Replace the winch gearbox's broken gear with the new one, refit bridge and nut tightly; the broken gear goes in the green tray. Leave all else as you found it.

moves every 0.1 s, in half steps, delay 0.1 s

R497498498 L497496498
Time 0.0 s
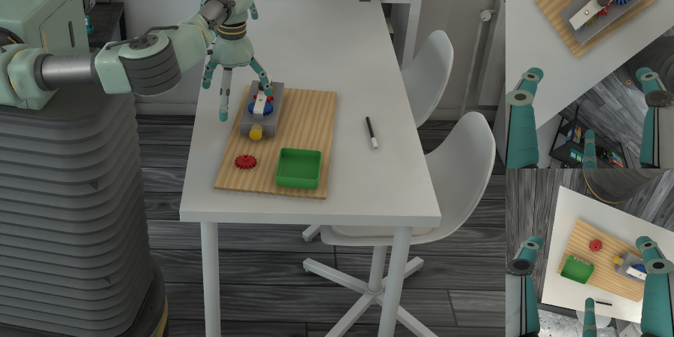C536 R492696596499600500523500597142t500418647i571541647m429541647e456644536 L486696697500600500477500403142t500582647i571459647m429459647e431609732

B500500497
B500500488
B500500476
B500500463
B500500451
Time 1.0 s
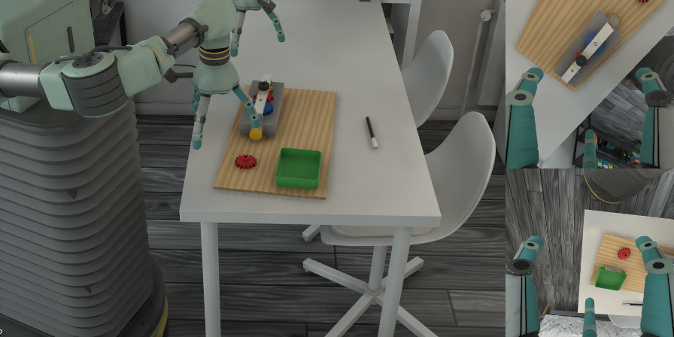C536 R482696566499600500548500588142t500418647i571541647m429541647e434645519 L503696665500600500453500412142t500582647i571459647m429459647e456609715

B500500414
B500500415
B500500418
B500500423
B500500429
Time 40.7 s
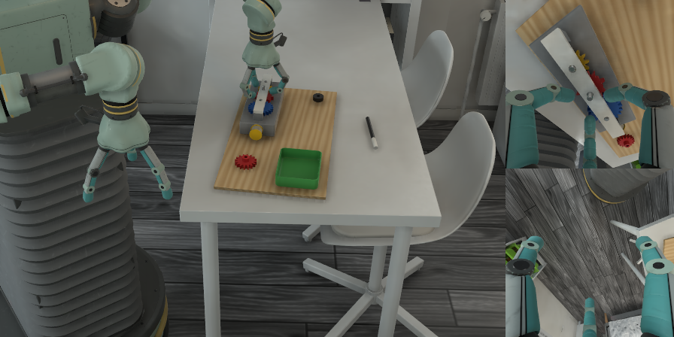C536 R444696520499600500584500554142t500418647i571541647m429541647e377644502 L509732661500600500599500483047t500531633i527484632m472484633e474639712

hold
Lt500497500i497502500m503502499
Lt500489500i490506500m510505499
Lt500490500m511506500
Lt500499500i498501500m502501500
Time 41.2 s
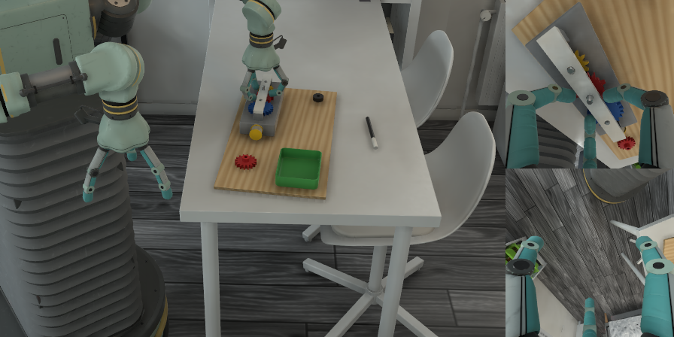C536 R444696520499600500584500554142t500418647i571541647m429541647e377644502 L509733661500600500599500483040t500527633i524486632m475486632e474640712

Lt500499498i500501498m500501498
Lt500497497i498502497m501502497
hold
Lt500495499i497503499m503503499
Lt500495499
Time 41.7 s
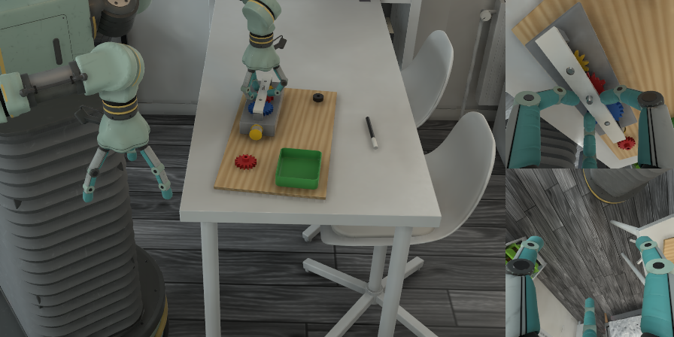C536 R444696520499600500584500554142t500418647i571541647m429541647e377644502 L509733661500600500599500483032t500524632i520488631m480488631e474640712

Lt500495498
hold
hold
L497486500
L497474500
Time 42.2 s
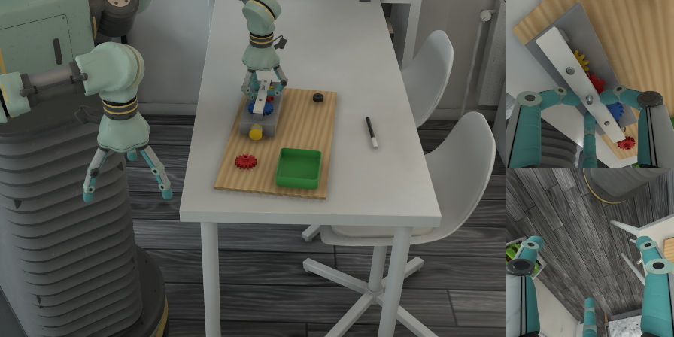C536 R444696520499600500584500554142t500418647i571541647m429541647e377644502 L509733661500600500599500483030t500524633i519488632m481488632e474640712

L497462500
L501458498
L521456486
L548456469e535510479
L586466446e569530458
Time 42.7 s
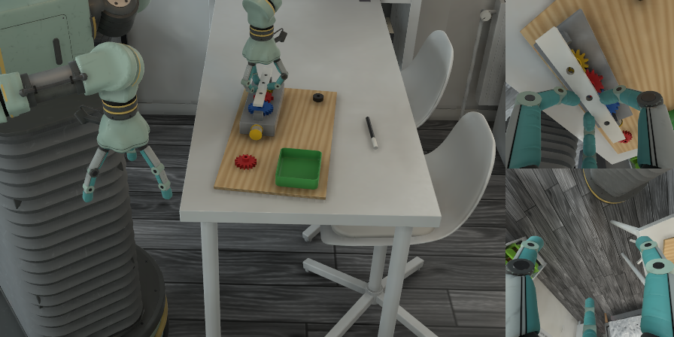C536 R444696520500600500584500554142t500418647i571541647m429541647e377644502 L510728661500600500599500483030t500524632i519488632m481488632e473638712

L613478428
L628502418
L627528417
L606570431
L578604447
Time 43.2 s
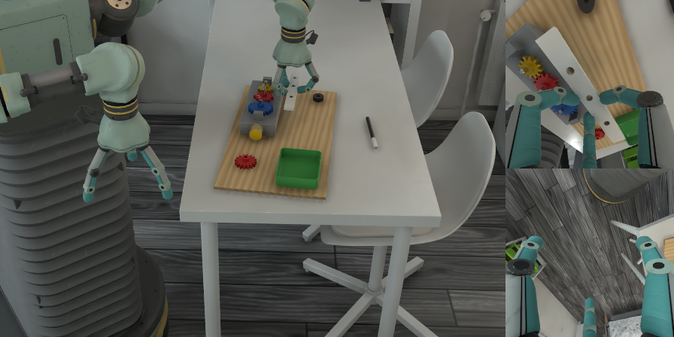C536 R444696520499600500584500554142t500418647i571541647m429541647e377644502 L533726646499600500599501483030t500524632i519488632m481488632e493649697

L544618471
L520612488
L505582497
L500554500i497503498m503503498
L497526500
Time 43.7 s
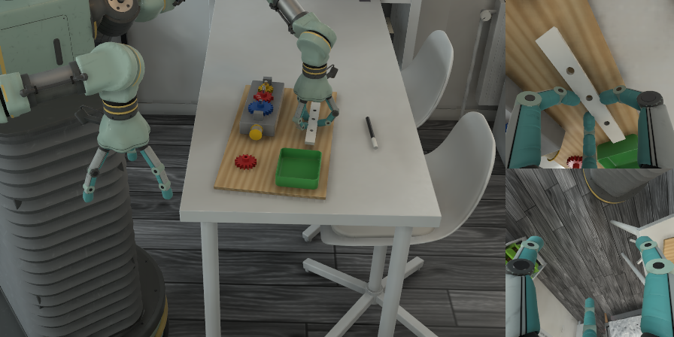C536 R444696520499600500584500554142t500418647i571541647m429541647e377644501 L541745641499600501599501483030t500524632i519488632m481488632e499658690

hold
hold
hold
Lt500497499i498502499m502502499
Lt500499500i499501500m501501500
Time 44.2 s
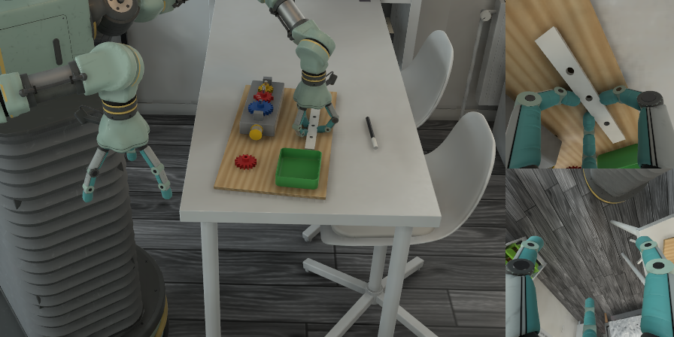C536 R444696520500600500584500554142t500418647i571541647m429541647e377644501 L541749641500600500599500483030t500524632i519488631m481488631e500659690

Lt500501500i501500500m499500500
Lt500502500i502499500m498499500
Lt500504500i503498500m496498500
Lt500505500i504498500m496498500
Lt500507501i507497501m493497501
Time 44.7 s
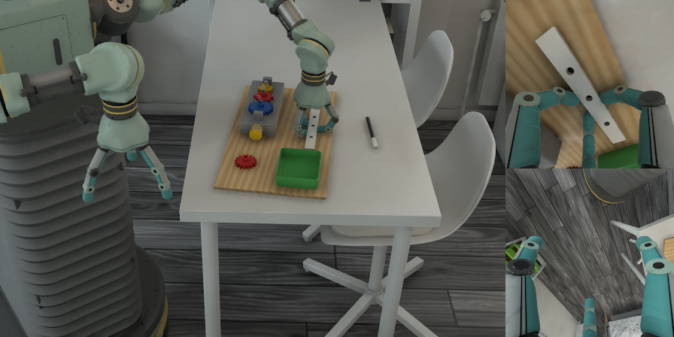C536 R444696520499600500584500554142t500418647i571541647m429541647e377644502 L541749641500600500599500483033t500525631i520486631m480487631e500659690

Lt500507501i508497501m492497501
L497496500t500506502i508498502m492497502
L497488500i507498502m494498502
L499474502i505499502m495499502
L498442503
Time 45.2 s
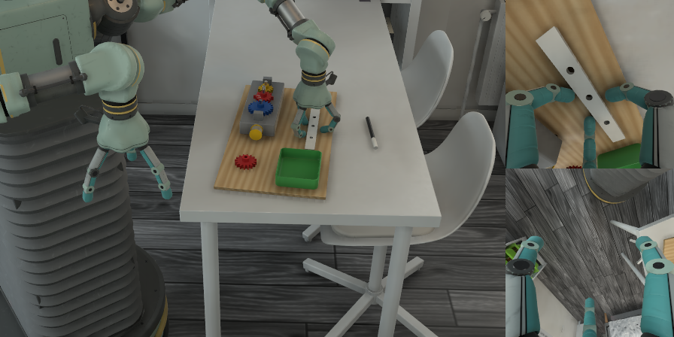C536 R444696520500600500584500554142t500418647i571541647m429541647e377644502 L541748641500600500599500483050t500533632i529484632m472483632e500659690

L492406507t500495500i495503500m505503500
L474378517t500493500i493503500m507503500e469456536
L450372534i494503499e452442551
L420396559t500494499i496502499m505502499e431432568
L397428579t500495499i495502499m505503499
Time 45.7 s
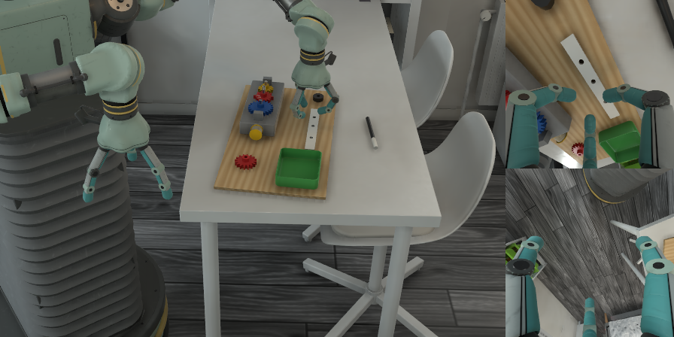C536 R444696520499600500584500554142t500418647i571541647m429541647e377644501 L539733643500600500599500483042t500528633i526486633m475486633e495652695

L380462591t500496500i495502500
L377486591t500497499i498501499m502501499
L392502578t500499500i498501500m501501500
L415510560t500500499i498501499m502501499
L447508535t500500501i499501501m501500501
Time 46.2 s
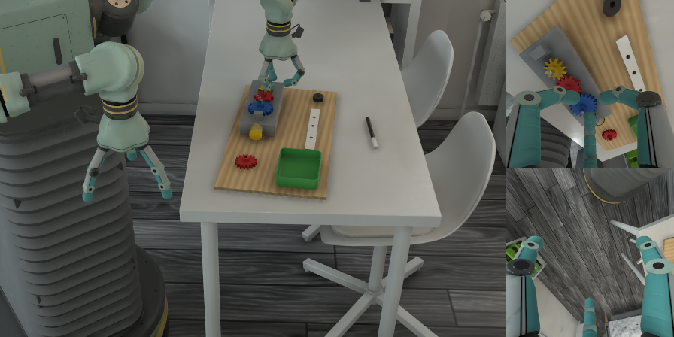C536 R444696520500600500584500554142t500418647i571541647m429541647e377644501 L518724659500600500599500483031t500523632i521488632m479488632e476639710

L472504519t500499499i498501499m502501499
L489500507t500500501i500500501m500500501
hold
hold
hold
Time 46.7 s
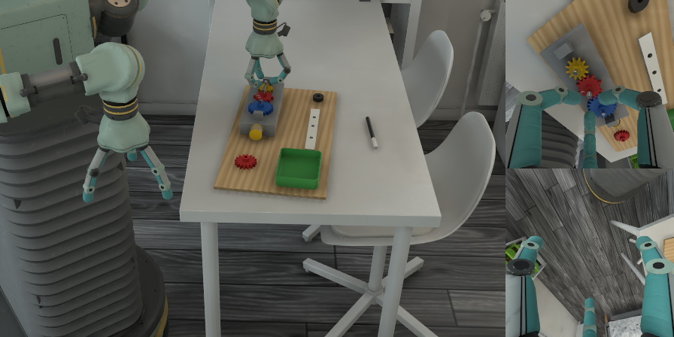C536 R444696520499600500584500554142t500418647i571541647m429541647e377644502 L511726663500600500599500483030t500523633i520489633m480489633e471636713

L499516502
L499534502e514522498
L499546502
L499546502
L499540502
L497534500
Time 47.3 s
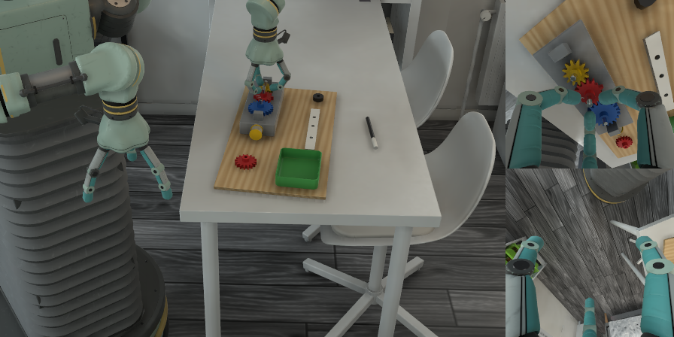C536 R444696520499600500584500554142t500418647i571541647m429541647e377645502 L512732663500600500599500483030t500523633i520489633m480489633e473639712

L497524500
hold
hold
Lt500496500i497502500m503502500
Lt500492500i493504500m507504500
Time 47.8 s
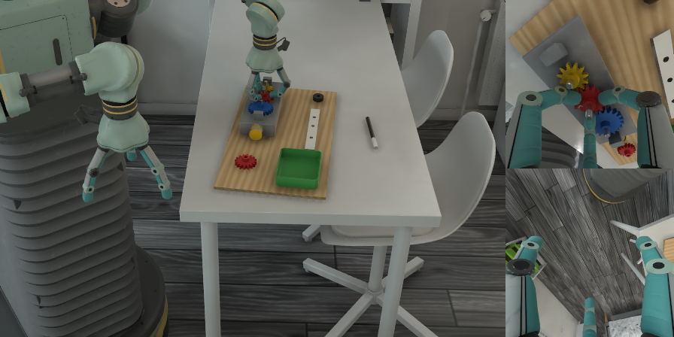C536 R444696520500600500584500554142t500418647i571541647m429541647e377645502 L512736663500600500599500483029t500523632i519489632m481489632e475641712

Lt500498499i497502499m503502499
Lt500497498i494503497m505503497
Lt500496498i493504496m506504496
Li494503497m506503497
hold
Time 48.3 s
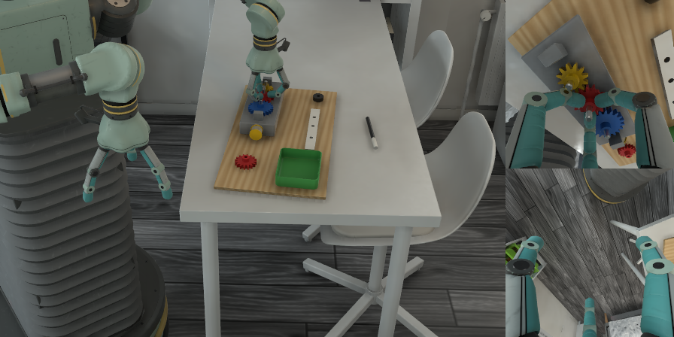C536 R444696520499600500584500554142t500418647i571541647m429541647e377645502 L512737663500600500599500483015t500516630i513493630m486493630e475641712

hold
L497484500
L497470500
L497456500
L497448500
L497444500
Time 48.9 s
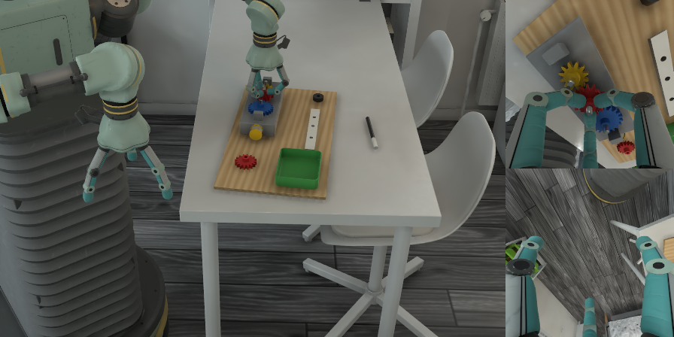C536 R444696520499600500584500554142t500418647i571541647m429541647e377645502 L512733663500600500599500483014t500515631i513493631m487493630e473639712

L499444494
L506452467
L515460433e543512475
L524474392e580536454
L531484364e602558438
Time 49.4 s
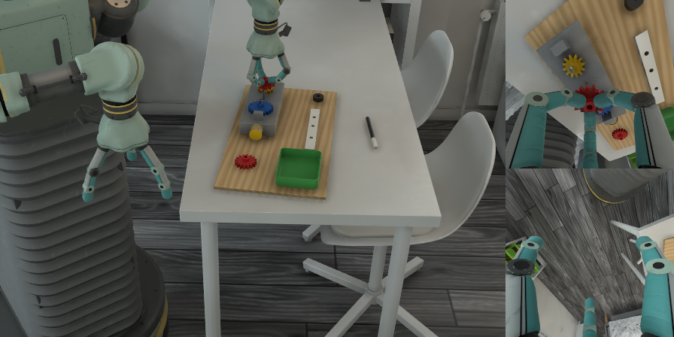C536 R444696520500600500584500554142t500418647i571541647m429541647e377645502 L512724660500600500599500483014t500515631i513493631m487493630e473637711

L533492348
L534496344
L534496341t500498498
L534498341498498499500
L534500341
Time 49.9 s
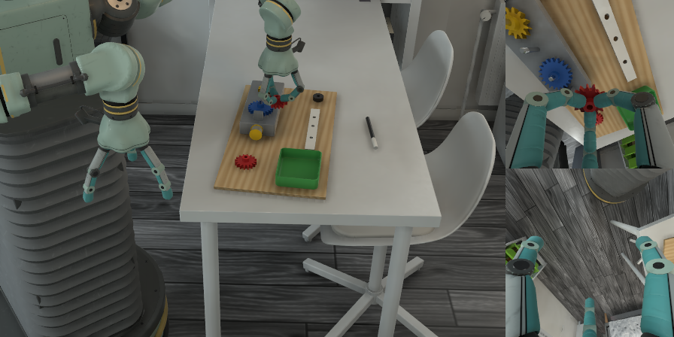C536 R444696520499600500584500554142t500418647i571541647m429541647e377644502 L520722632500600501599500483014t500515631i513493631m487493630e494650696

L533506345
L531526354
L527548369e544600367
L517566404500500500500e526570403
L510568442
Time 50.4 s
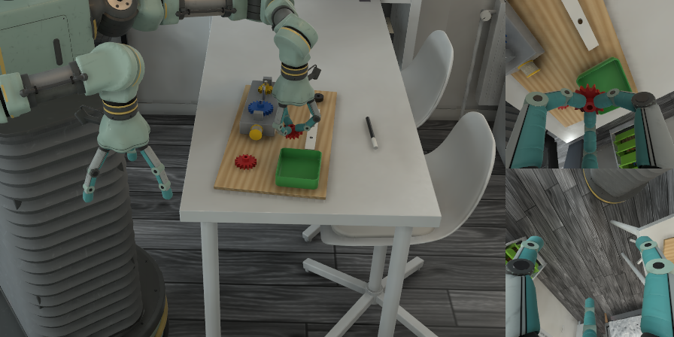C536 R444696520499600500584500554142t500418647i571541647m429541647e377644502 L527726602500600500599500484014t500515630i513493631m487493630e509674670

L501548476t500498499
L499526494
hold
hold
hold
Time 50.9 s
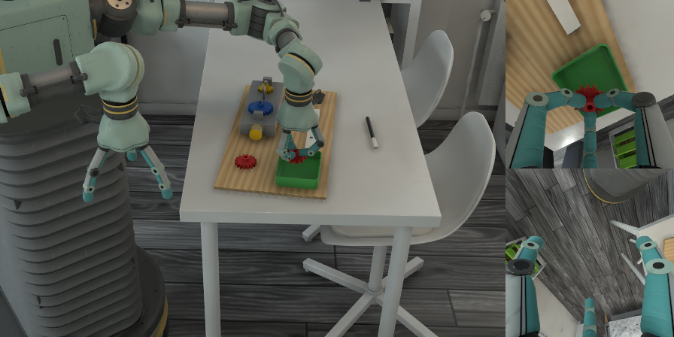C536 R444696520500600500584500554142t500418647i571541647m429541647e377644502 L528735595500600500599500484014t500515630i513493631m487493630e510680663

hold
L498508499
L498522499498500499500
L498536499
L500540500
L500536500
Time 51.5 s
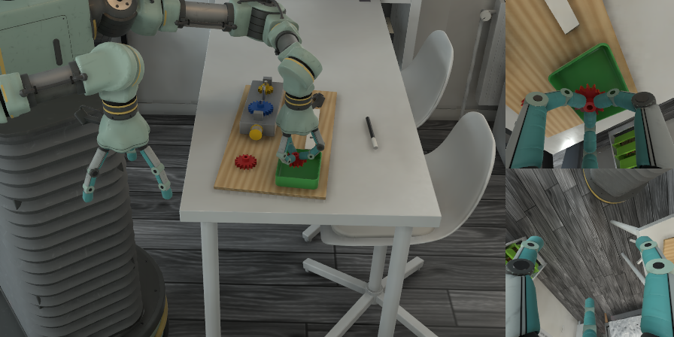C536 R444696520499600500584500554142t500418647i571541647m429541647e377644502 L528738594500600500599500484014t500515630i513493631m487493630e510681663

L499528502
L497520500
L497516500
hold
hold
